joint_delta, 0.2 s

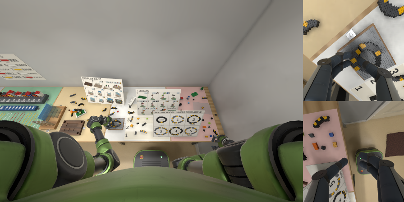R joints 76 -14 106 39 -80 104, 223 -501 133, 0 0 -100, -100 5 0, 26, tips 0 -22 145, 12 21 147, -12 21 147. L joints 38 -3 81 40 -75 90, 400 390 51, -2 1 -100, 74 -68 -2, 13, tips 0 16 145, 12 -13 146, -12 -13 146. Torso joints 816. Base. Head 0 59. Camera 100 0 1006, 51 0 -86, 0 -100 0

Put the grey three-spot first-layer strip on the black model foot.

R500500500500500500499t500500500i500500500m500500500 L499500497501504498488t500496499i500503499m500503499 B500500500
